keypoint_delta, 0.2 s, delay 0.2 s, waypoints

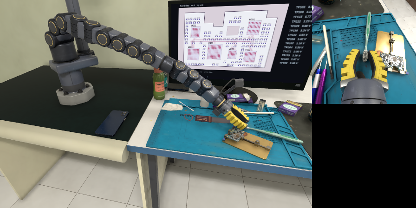R 277 374 507, 70 54 -46, -55 0 -84, 21. Camera 395, -2 50 87, 100 5 0

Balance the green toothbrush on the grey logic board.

R500500500489499483512500518
